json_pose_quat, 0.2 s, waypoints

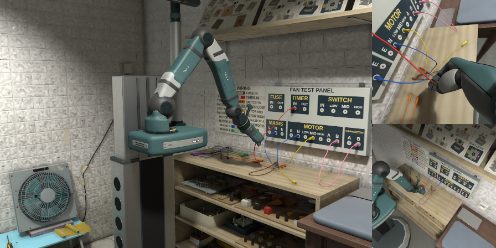R 156 513 140, -43 71 -55, 83 8 -55, 0, tips 11 43 124, 17 50 125, 7 45 63. Base. Camera 1190 -801 457, -76 63 -14, 64 77 -1
{"arm": {"position": [0.156, 0.513, 0.140], "rotation": [0.469, -0.674, -0.566, -0.073], "gripper": 0.000, "thumb": [0.011, 0.043, 0.124], "index": [0.017, 0.050, 0.125], "middle": [0.007, 0.045, 0.063]}, "base": [0.000, 0.000, 0.000]}

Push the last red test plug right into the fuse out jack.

{"arm": {"position": [0.156, 0.499, 0.132], "rotation": [0.452, -0.680, -0.573, -0.060], "thumb": [0.018, 0.072, 0.110], "index": [0.023, 0.022, 0.110]}}
